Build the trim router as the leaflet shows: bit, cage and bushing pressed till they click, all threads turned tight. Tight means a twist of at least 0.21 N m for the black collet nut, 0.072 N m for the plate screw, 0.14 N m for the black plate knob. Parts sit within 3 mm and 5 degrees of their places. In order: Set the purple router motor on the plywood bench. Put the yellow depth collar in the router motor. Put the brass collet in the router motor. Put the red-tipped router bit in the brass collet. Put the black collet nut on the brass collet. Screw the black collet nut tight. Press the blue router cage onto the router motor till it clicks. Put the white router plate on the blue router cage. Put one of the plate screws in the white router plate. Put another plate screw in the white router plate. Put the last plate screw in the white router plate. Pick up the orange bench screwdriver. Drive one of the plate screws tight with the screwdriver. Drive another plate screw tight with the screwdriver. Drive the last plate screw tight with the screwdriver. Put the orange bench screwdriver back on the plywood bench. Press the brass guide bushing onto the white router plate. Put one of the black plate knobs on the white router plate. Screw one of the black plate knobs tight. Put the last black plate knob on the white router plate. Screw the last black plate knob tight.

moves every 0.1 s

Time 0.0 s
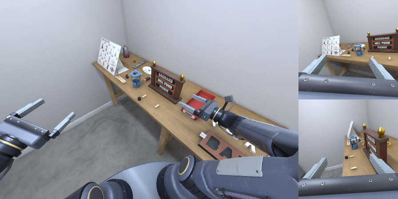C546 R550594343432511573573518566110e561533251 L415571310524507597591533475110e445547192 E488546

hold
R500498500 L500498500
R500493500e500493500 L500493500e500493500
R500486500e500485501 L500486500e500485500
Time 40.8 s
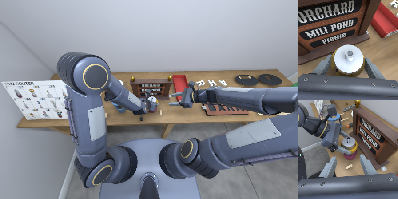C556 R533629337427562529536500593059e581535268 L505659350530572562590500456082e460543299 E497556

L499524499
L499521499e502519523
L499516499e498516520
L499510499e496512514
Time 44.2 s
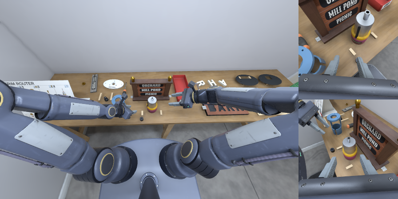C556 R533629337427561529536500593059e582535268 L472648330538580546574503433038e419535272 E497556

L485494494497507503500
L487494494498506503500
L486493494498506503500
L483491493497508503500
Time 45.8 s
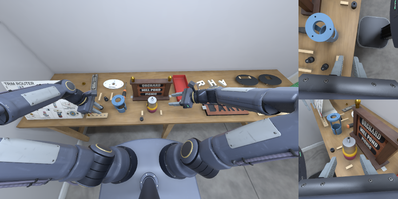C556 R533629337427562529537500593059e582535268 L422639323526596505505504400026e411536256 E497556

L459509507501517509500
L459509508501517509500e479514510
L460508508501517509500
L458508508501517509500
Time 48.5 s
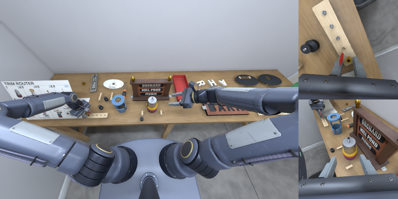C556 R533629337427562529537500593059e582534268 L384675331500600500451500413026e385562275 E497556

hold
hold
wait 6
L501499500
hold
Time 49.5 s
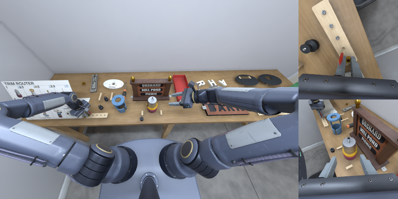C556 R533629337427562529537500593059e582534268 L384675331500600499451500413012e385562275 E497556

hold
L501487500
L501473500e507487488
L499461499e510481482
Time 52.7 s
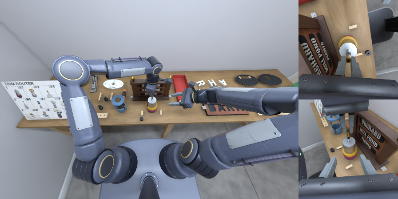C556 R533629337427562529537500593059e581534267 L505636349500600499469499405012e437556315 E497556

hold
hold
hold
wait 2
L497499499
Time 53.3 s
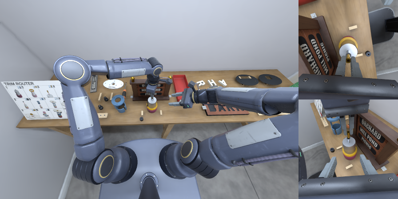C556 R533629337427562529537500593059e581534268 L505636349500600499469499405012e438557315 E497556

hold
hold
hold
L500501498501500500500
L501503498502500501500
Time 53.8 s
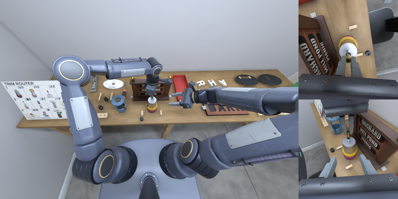C556 R533629337427562529537500593059e581534268 L505636349500600500469500405012e437557315 E497556

L501503498
L500503499
L499503499
L499503499
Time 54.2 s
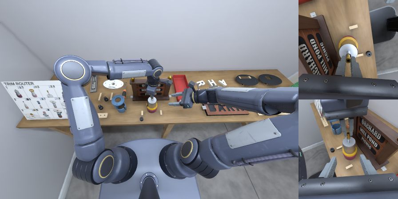C556 R533629337427562529537500593059e581534268 L505637349499600501469501405012e438557315 E497556

hold
hold
L499500499
L498497499
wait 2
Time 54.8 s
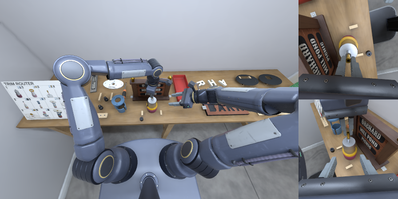C556 R533629337427562529537500593059e581534268 L505637349499600501469501405012e438556315 E497556

L500500499
L500502499
L499503499
L499503499
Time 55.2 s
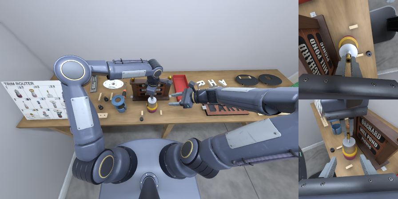C556 R533629337427562529537500593059e581534268 L505638349499600501469501405012e438557315 E497556

hold
hold
hold
L499505498
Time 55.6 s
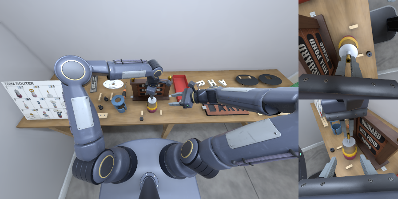C556 R533629337427562529537500593059e581534268 L505638349499600501469501405012e438557315 E497556

L499510498
L499511499
L499508499
L499504499
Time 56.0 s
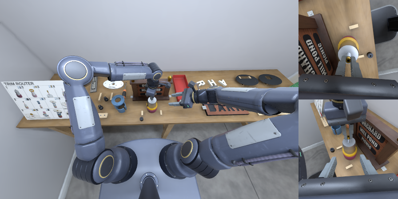C556 R533629337427562529537500593059e581534268 L505642349499600501469501405012e439558316 E497556

hold
L500501499
hold
L500501499500500500514
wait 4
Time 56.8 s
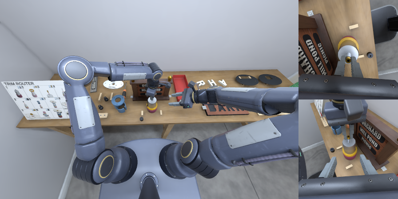C556 R533629337427562529537500593059e581534268 L505643349499600501469500405022e439558317 E497556

hold
L499498499
L499490499e496500499
L499482499
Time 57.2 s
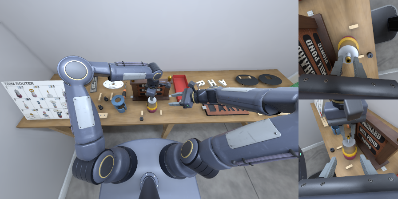C556 R533629337427562529537500593059e581534267 L505641349499600501469500405026e438558316 E497556

L499479499
L500480498
L499487498
L499495499
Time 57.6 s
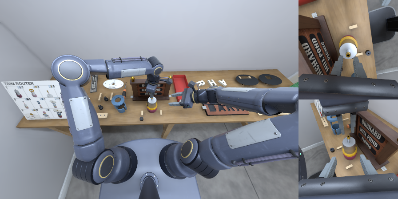C556 R533629337427562529537500593059e581534267 L505634349499600501469501405026e438555314 E497556

hold
hold
L488499498
L475498498500499499503
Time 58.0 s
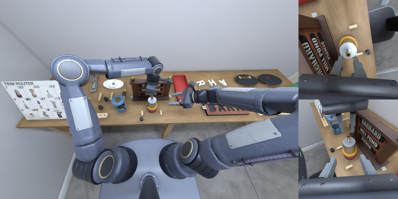C556 R533629337427561529537500593059e581534267 L503634349499600501469500405026e436555313 E497556

L465498497501495497500e470493486
L462498496501491496500
L463499496501487494500
L465500496501484492503
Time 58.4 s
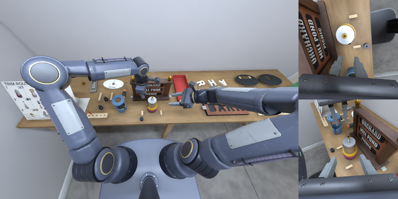C556 R533629337427562529536500593059e581534268 L489633348504600502481503402029e424551305 E497556

L467501495501483492500
L468501495501484492500
L467501496501483492500e475494471
L467500496501483491500
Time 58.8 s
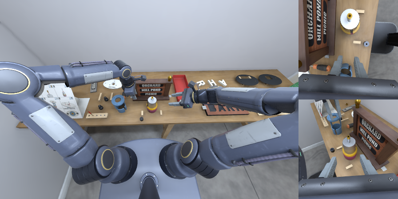C556 R533629337427562529536500593059e581534268 L475634346515599507506506400029e413547293 E497556

L467500496501483491500
L467500496501483492500
L468501496501483492500
L468501497502483492500
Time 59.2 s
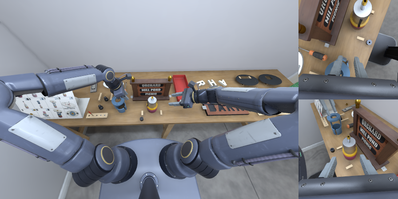C556 R533629337427562529536500593059e581534268 L462634345525596513531505405029e407544279 E497556

L467502497502483492500
L467503497503483493500
L467504497504483493500e497495475
L467505497504483494500
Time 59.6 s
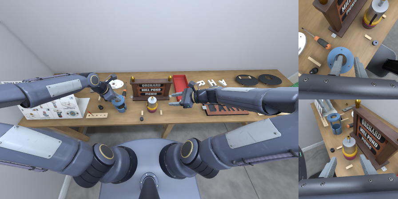C556 R533629337427562529536500593059e581534268 L448636344531592524554504416029e405541267 E497556

L466506497505483494500
L467507498506483495500
L468508498506483495500
L467509498507483495500
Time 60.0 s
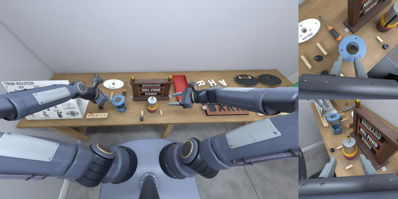C556 R533629337427562529536500593059e582535268 L434639344531587539574504433029e406540260 E497556

L467510498507483496500
L467510498507483497500
L467510498508483496500
L467510497508484496500
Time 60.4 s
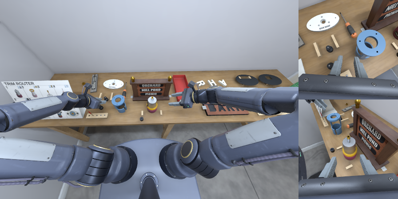C556 R533629337427562529536500593059e582535268 L420644343524580555589506454029e402541255 E497556

L467510497507484497500
L467510497507483497500
L466510497508482496500
L466510497508483496500
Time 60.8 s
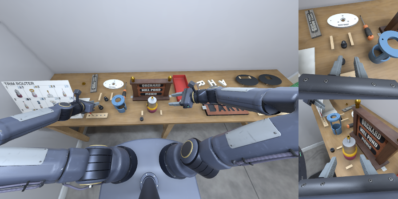C556 R533629337427562529536500593059e582535268 L405648343512572568597504478029e392550248 E497556

L467511495507484496500
L469514492507484496500e475533476
L478520484505488498500e478535474
L489524477503494499500e483534474
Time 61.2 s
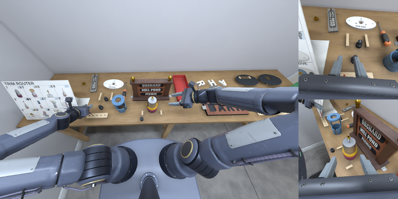C556 R533629337427562529537500593059e582534268 L393654339501565576600500499029e381564238 E497556

L496524476e487530475
L500519480e492523480
L501511488500500500500e496512489
hold
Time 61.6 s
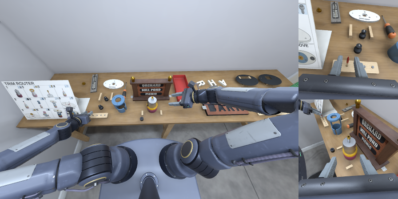C556 R533629337427562529536500593059e582534268 L392663331499564577600500501029e377574229 E497556

hold
hold
hold
hold
L502500499
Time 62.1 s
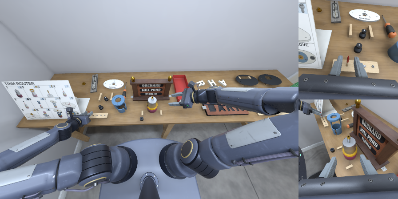C556 R533629337427562529537500593059e582535268 L392663331499564577600500501029e377574229 E497556

hold
hold
hold
L500507504
L500515508
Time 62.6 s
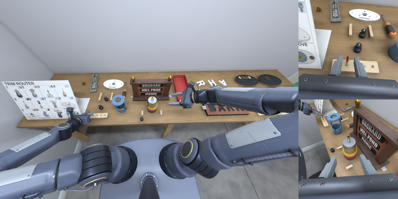C556 R533629337427562529537500593059e582535268 L392664332499564577600500501029e376575230 E497556

L500519510
L499517508
L500511504
L500503501
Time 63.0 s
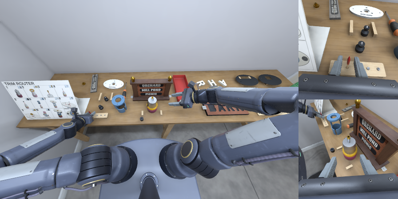C556 R533629337427562529537500593059e582535268 L392671335499564577600500501029e372583234 E497556

hold
L501499499500500500471
L501499499
hold
hold
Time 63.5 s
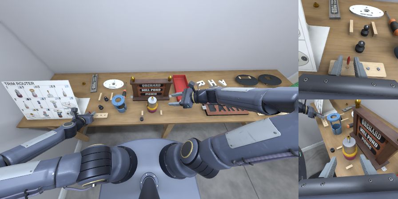C556 R533629337427562529537500593059e582535268 L392671335499564577600500501021e372583234 E497556

hold
hold
hold
hold
L501487500
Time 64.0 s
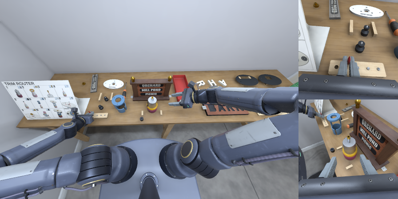C556 R533629337427562529537500593059e582535268 L392671335499564577600500501005e372583234 E497556

L504474500500501500500
L518466502500504500500
L533464504500507500500
L542463506500509500500
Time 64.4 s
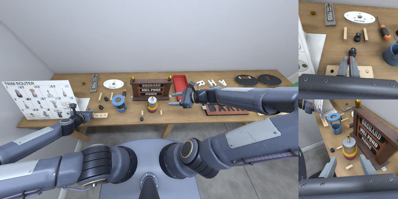C556 R533629337427562529537500593059e582535268 L399659336503564576600500496005e378569236 E497556

L544464506501511500500
L545464506501511500500
L544465506501510500500
L545465506500511500500
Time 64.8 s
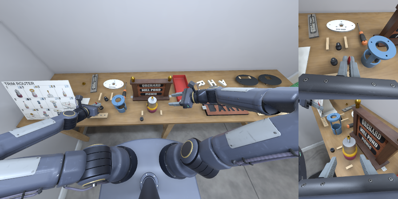C556 R533629337427562529537500593059e582535268 L417644339514564575598500482005e389554240 E497556

L545464506500511500500
L544465505501510500500
L545465505501510500500
L546467505501511499500
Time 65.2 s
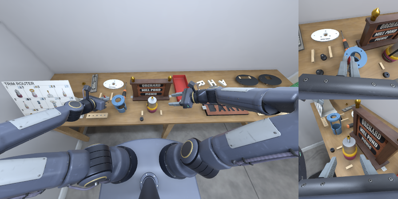C556 R533629337427562529537500593059e582535268 L436629342525564572594501467005e403542242 E497556

L548472506500512499500
L552478507500512500500
L552485506501511500500e513492517
L539491504501508499500
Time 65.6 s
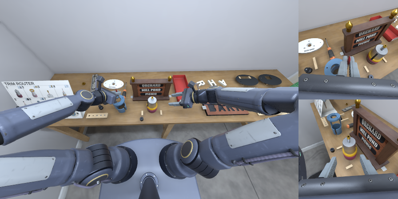C556 R533629337427562529537500593059e581535268 L457620345536565567588500452005e413536247 E497556

L521496501501505499500
L511499500
L511500500500502500500
L512500501500502500500
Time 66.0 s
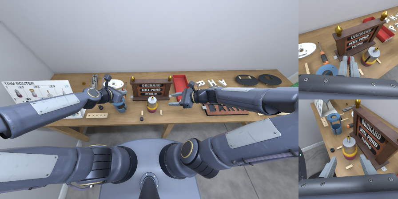C556 R533629337427562529537500593059e582534268 L464620346540564565585500448005e414535251 E497556

L512500501500503500500
L511500501
L511500501501502500500
L512500501501502500500
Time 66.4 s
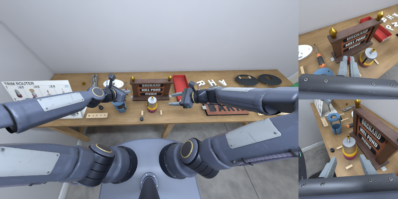C556 R533629337427562529537500593059e581534268 L469620347542564564584500445005e414535254 E497556

L514500501500503500500
L518501501500504500500
L521502501500504500500
L521502501500504500500
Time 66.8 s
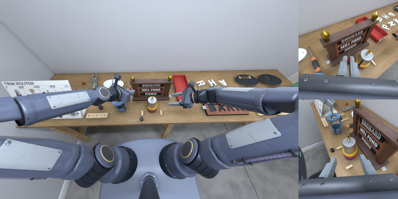C556 R533629337427562529537500593059e581534268 L476621348545564562581500441005e415535260 E497556

L521502501500504500500
L525503502500504500500
L536504504500506500500
L548505505501509500500
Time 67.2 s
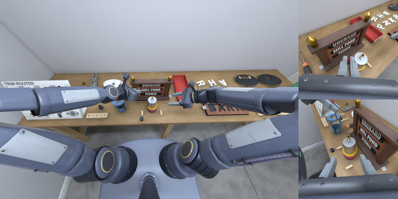C556 R533629337427562529537500593059e582534268 L487623349549564559577500436005e419534269 E497556

L553506506501510500500
L550508505500509500500
L536512502500507500500
L519513500
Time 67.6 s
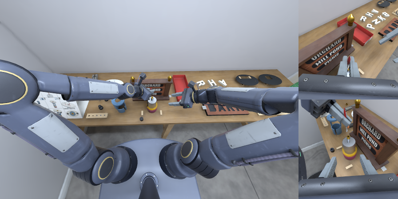C556 R533629337427562529537500593059e581534268 L506627352556565552568500427005e428536284 E497556

L507508499501502499500
hold
L499500499
hold
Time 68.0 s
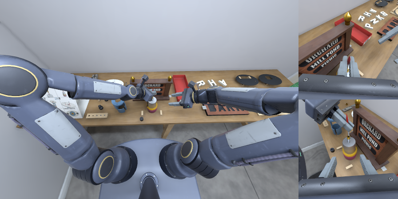C556 R533629337427562529537500593059e581534268 L508629352557564552567500426005e428538288 E497556

L499500499
L498502499
L498504498499500501500
L499504498
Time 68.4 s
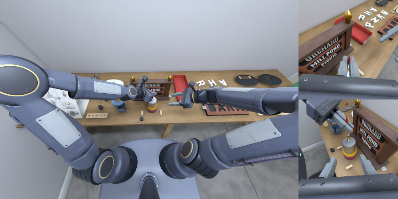C556 R533629337427562529537500593059e581534268 L508631352557565551567500425005e428538288 E497556

L500503499500500500500
L499503499
L499503499
hold
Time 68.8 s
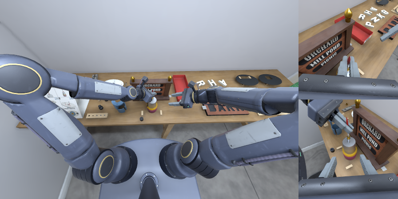C556 R533629337427562529537500593059e581534268 L508632352557564551567500426005e428539290 E497556

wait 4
L499499499
hold
hold
L499500498
L499505498
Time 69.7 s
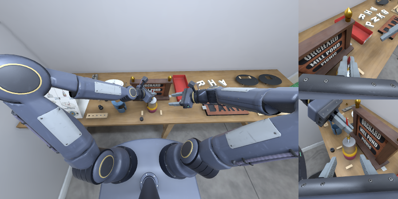C556 R533629337427562529537500593059e581534268 L508632351557564551567500426005e428539290 E497556

L500510499
L500512499
L499511499
L499510499
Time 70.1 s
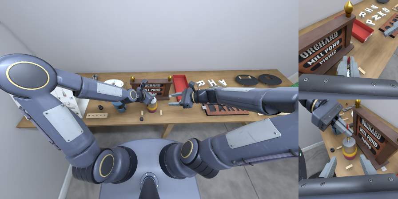C556 R533629337427562529537500593059e581534268 L508637351557564551567500426005e427542295 E497556

L500509499
L499508499
L499510499e504504508
L499511499e504504507
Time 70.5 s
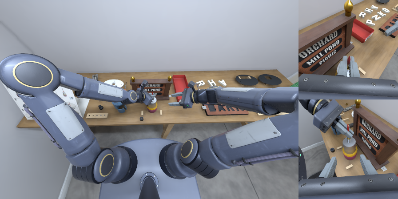C556 R533629337427562529536500593059e581535269 L508638352558563552567500425005e427544298 E497556

Le503505507
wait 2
L499507499
L499503499
L499500498
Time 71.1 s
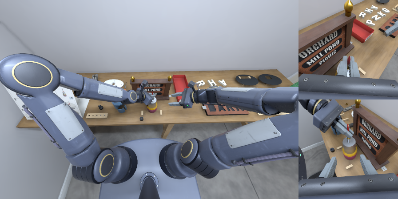C556 R533629337427562529537500593059e581535268 L508638352558563552567500425005e427543297 E497556

L499497498
hold
hold
L499498498
L499499499500500501523
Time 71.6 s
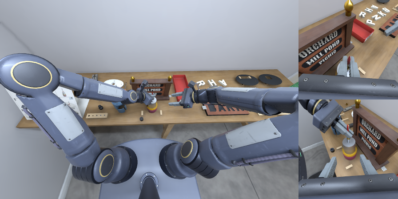C556 R533629337427562529536500593059e581534267 L508638351557564551567500426005e428543296 E497556

L499500499
hold
hold
hold
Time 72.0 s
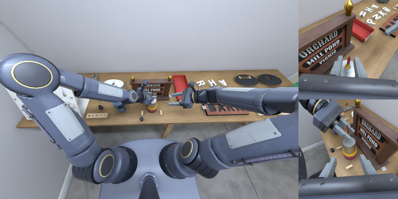C556 R533629337427562529537500593059e581534268 L508638352557564551567500426028e428543296 E497556

hold
L498498498
L493493493
L488488489
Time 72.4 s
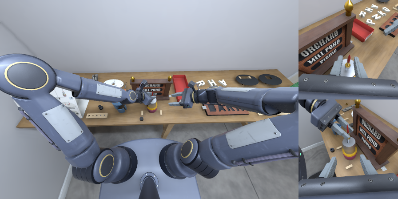C556 R533629337427562529537500593059e581534268 L506637350557564551567500426028e427542294 E497556

L486485486
L487485487
L492491492
L497497497
